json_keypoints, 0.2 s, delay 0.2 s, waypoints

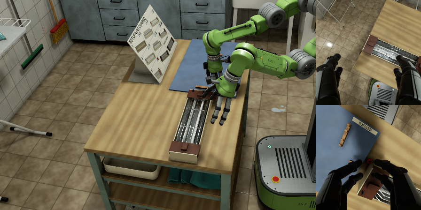R 485 9 93, -4 1 -100, -31 95 3, 26, tips 19 -21 147, 18 21 147, -18 21 147, -18 -21 147. L 504 400 274, 43 8 -90, 21 -98 1, 126, tips 18 74 147, 18 -74 147, -18 -74 147, -18 74 147. Base. Camera 527 1486 1246, 13 -75 -65, -99 -9 -10
{"right": {"points": [489.5, 7.6, 212.4, 492.2, -12.7, 92.0, 477.7, 31.2, 93.1], "thumb": [18.7, -20.9, 146.6], "index": [18.4, 21.3, 147.0], "middle": [-18.4, 21.0, 146.9], "ring": [-18.4, -21.2, 146.7]}, "left": {"points": [452.4, 390.1, 381.5, 519.8, 328.5, 274.7, 488.7, 471.2, 272.6], "thumb": [18.4, 74.0, 146.6], "index": [18.4, -74.1, 146.5], "middle": [-18.4, -74.1, 146.5], "ring": [-18.4, 74.1, 146.5]}, "base": [0.0, 0.0, 0.000]}

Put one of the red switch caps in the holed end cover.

{"right": {"points": [491.2, 16.5, 206.0, 494.9, -12.9, 87.5, 462.1, 19.5, 87.4], "index": [18.4, 21.2, 147.0], "middle": [-18.4, 20.9, 147.0], "ring": [-18.4, -21.1, 146.8]}, "left": {"points": [452.0, 389.9, 381.7, 519.5, 328.2, 275.0, 488.3, 471.0, 272.9]}, "base": [-0.1, 0.2, 0.000]}
